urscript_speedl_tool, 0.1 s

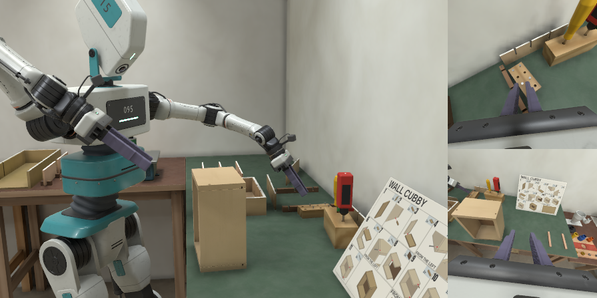R -186 227 1007, 76 64 8, 10 0 -99, 40. L 290 492 1612, 55 82 -18, -31 0 -95, 18. Base. Camera 577, 0 20 98, 100 2 0

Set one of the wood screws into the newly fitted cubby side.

speedl(in_tool([0.000, 0.000, 0.000, 0.00, 0.00, 0.00]), a=5) # right
rq_move(176) # right
speedl(in_tool([0.022, -0.001, 0.086, 0.00, 0.00, 0.00]), a=5) # left
rq_move(219) # left
set_base([0.000, 0.000, 0.00])
